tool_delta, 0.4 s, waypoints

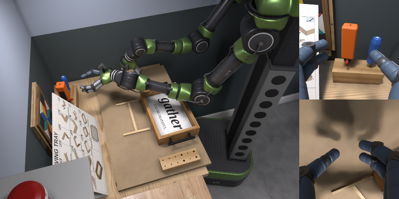R -128 1032 1018, 8 100 -4, 99 -8 -11, 31, tips 0 -25 145, 12 24 147, -12 24 146. L -344 885 853, -97 15 -19, -19 2 98, 69, tips 0 44 145, 12 -42 146, -12 -43 147. Base. Camera 1951, -2 77 64, 100 3 0

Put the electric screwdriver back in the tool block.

R500500500t500499500i500500500m500500500 L533499452500500500501t500500500i500500500m500499500 B500500500
